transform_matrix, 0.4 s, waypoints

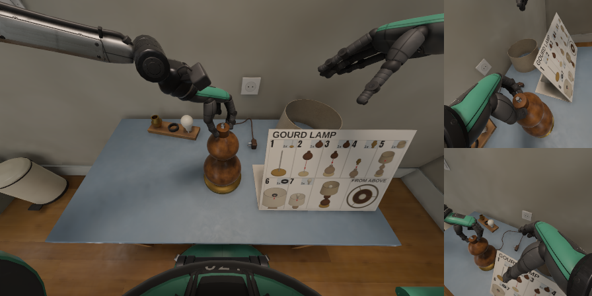R 422 -241 414, -11 57 -82, 99 17 -1, 96, tips 15 -12 123, 21 106 124, 4 106 125, -13 107 122, -28 104 102. L 426 -2 279, -18 -18 -97, -70 72 0, 31, tips 16 -22 125, 23 -68 126, 6 -67 126, -10 -43 56, -22 -42 51. Base. Head 0 45. Camera 135 0 567, 61 0 -79, 0 -100 0
right matrix: -0.132 0.985 -0.108 0.422 0.806 0.170 0.567 -0.241 0.577 -0.012 -0.816 0.414; gripper: 0.096; thumb: 0.015 -0.012 0.123; index: 0.021 0.106 0.124; middle: 0.004 0.106 0.125; ring: -0.013 0.107 0.122; little: -0.028 0.104 0.102
left matrix: -0.691 -0.699 -0.183 0.426 -0.676 0.715 -0.176 -0.002 0.254 0.002 -0.967 0.279; gripper: 0.031; thumb: 0.016 -0.022 0.125; index: 0.023 -0.068 0.126; middle: 0.006 -0.067 0.126; ring: -0.010 -0.043 0.056; little: -0.022 -0.042 0.051
base: 0.000 0.000 0.000
head: 0.001 0.785

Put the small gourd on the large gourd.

right matrix: -0.132 0.985 -0.108 0.422 0.806 0.170 0.567 -0.240 0.577 -0.012 -0.816 0.415
left matrix: -0.659 -0.731 -0.175 0.430 -0.708 0.682 -0.184 0.004 0.254 0.002 -0.967 0.302; gripper: 0.045; thumb: 0.016 -0.014 0.125; index: 0.023 -0.077 0.126; middle: 0.006 -0.077 0.126; ring: -0.010 -0.041 0.058; little: -0.022 -0.041 0.052
